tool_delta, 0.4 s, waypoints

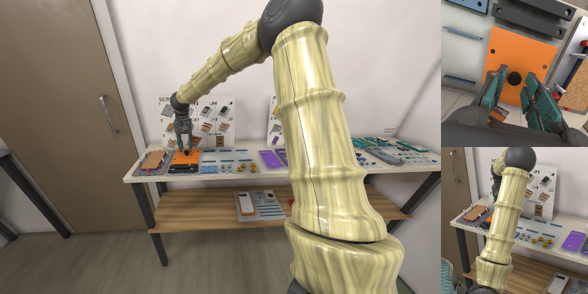R -181 365 675, 0 100 0, -100 0 -6, 35. Base. Head -35 28. Camera 432, 0 48 88, 100 0 0

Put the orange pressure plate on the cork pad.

R500499521 B500500500
